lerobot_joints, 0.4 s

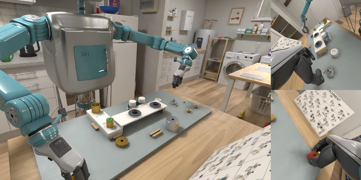R joints 73 50 -88 69 78 -34 7, 608 -350 50, 2 0 -100, 96 27 2, 25, tips 15 26 125, 24 66 126, 6 66 125. L joints 71 55 -71 72 113 -71 -72, 512 317 122, 0 -2 -100, -18 98 -2, 23, tips 16 -20 107, 17 -73 107, 6 -44 74. Torso joints 371. Base. Camera 898 -439 436, -63 67 -39, 71 70 5
{"right_j1.pos": 73.1, "right_j2.pos": 50.5, "right_j3.pos": -87.5, "right_j4.pos": 69.0, "right_j5.pos": 77.6, "right_j6.pos": -33.6, "right_j7.pos": 6.5, "right_grip.pos": 26, "right_thumb_x.pos": 15.2, "right_thumb_y.pos": 26.2, "right_thumb_z.pos": 124.5, "right_index_x.pos": 23.8, "right_index_y.pos": 66.0, "right_index_z.pos": 125.6, "right_middle_x.pos": 6.1, "right_middle_y.pos": 66.4, "right_middle_z.pos": 125.4, "left_j1.pos": 71.1, "left_j2.pos": 54.9, "left_j3.pos": -70.5, "left_j4.pos": 71.9, "left_j5.pos": 113.4, "left_j6.pos": -71.1, "left_j7.pos": -71.9, "left_grip.pos": 24, "left_thumb_x.pos": 16.0, "left_thumb_y.pos": -20.0, "left_thumb_z.pos": 106.5, "left_index_x.pos": 16.5, "left_index_y.pos": -72.9, "left_index_z.pos": 107.3, "left_middle_x.pos": 6.2, "left_middle_y.pos": -43.8, "left_middle_z.pos": 74.5, "t1.pos": 371.1, "forward.pos": 0.0, "left.pos": 0.0, "turn_left.pos": 0.0}

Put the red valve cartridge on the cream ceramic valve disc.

{"right_j1.pos": 76.5, "right_j2.pos": 58.3, "right_j3.pos": -86.7, "right_j4.pos": 86.1, "right_j5.pos": 81.5, "right_j6.pos": -38.5, "right_j7.pos": -0.3, "right_grip.pos": 11, "right_thumb_x.pos": 15.9, "right_thumb_y.pos": 38.0, "right_thumb_z.pos": 121.9, "right_index_x.pos": 22.8, "right_index_y.pos": 59.7, "right_index_z.pos": 123.9, "right_middle_x.pos": 6.1, "right_middle_y.pos": 61.3, "right_middle_z.pos": 123.7, "left_j1.pos": 71.1, "left_j2.pos": 54.9, "left_j3.pos": -70.5, "left_j4.pos": 72.0, "left_j5.pos": 113.4, "left_j6.pos": -71.1, "left_j7.pos": -71.9, "left_grip.pos": 25, "left_thumb_x.pos": 16.0, "left_thumb_y.pos": -20.0, "left_thumb_z.pos": 106.5, "left_index_x.pos": 16.6, "left_index_y.pos": -73.7, "left_index_z.pos": 107.4, "left_middle_x.pos": 6.2, "left_middle_y.pos": -43.8, "left_middle_z.pos": 73.7, "t1.pos": 371.2, "forward.pos": 0.0, "left.pos": 0.1, "turn_left.pos": 0.0}
